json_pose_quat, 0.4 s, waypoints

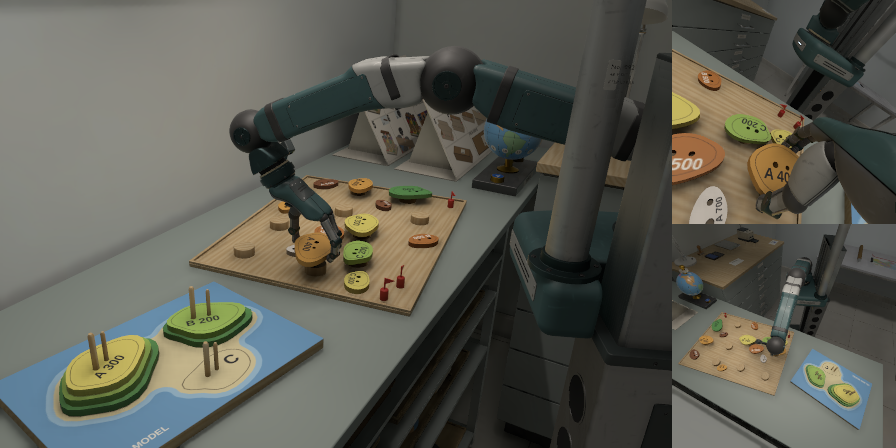R 221 534 64, 19 -3 -98, -48 -87 -7, 71, tips 16 6 125, 21 91 125, 4 93 125. Base. Camera -752 409 541, 91 8 -40, 10 -99 3
{"arm": {"position": [0.221, 0.534, 0.064], "rotation": [0.011, -0.964, 0.250, -0.094], "gripper": 0.071, "thumb": [0.016, 0.006, 0.125], "index": [0.021, 0.091, 0.125], "middle": [0.004, 0.093, 0.125]}, "base": [0.000, 0.000, 0.000]}

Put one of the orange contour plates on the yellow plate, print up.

{"arm": {"position": [0.192, 0.556, 0.082], "rotation": [0.116, -0.848, 0.467, -0.223], "gripper": 0.056, "thumb": [0.017, 0.028, 0.123], "index": [0.021, 0.078, 0.126], "middle": [0.004, 0.083, 0.124]}}
